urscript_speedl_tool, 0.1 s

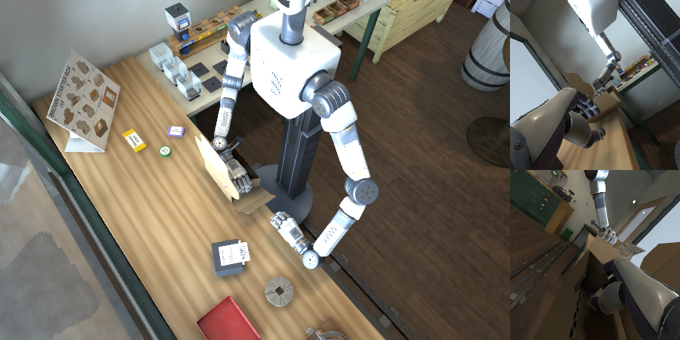R -21 1424 757, 28 88 -39, 51 -48 -71, 23, tips 16 36 121, 21 74 125, 4 74 126, -13 68 122, -27 81 109. L 131 1367 566, -42 70 58, 41 72 -56, 29, tips 15 -25 124, 21 -69 126, 4 -69 126, -13 -70 122, -27 -72 109. Base. Camera 2244, 1 86 51, 100 -2 0

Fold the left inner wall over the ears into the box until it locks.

speedl(in_tool([-0.007, 0.011, -0.004, 0.00, 0.00, 0.00]), a=5) # right
rq_move(173) # right
set_thumb([0.008, 0.049, -0.002]) # right
set_index([-0.002, 0.010, 0.000]) # right
set_middle([0.000, 0.000, 0.000]) # right
set_ring([0.000, 0.000, 0.000]) # right
set_little([0.000, 0.000, 0.000]) # right
speedl(in_tool([-0.017, 0.009, 0.019, 0.03, -0.01, 0.01]), a=5) # left
rq_move(175) # left
set_thumb([0.000, 0.000, 0.000]) # left
set_index([0.000, 0.000, 0.000]) # left
set_middle([0.000, 0.000, 0.000]) # left
set_ring([0.000, 0.000, 0.000]) # left
set_little([0.000, 0.000, 0.000]) # left
set_base([0.000, 0.000, 0.00])
